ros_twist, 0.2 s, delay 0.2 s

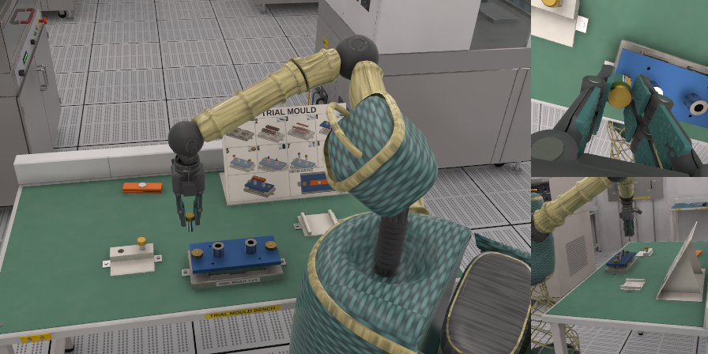R 631 -196 183, 0 1 -100, -74 -67 -1, 23. Base. Camera -134 755 1122, 41 -72 -56, -86 -51 3

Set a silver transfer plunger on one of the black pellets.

twist: {linear: {x: -0.103, y: -0.041, z: -0.070}, angular: {x: -0.03, y: 0.00, z: 0.00}}
gripper: {position: 0.000}
cmd_vel: {linear: {x: 0.000, y: 0.000}, angular: {z: 0.00}}
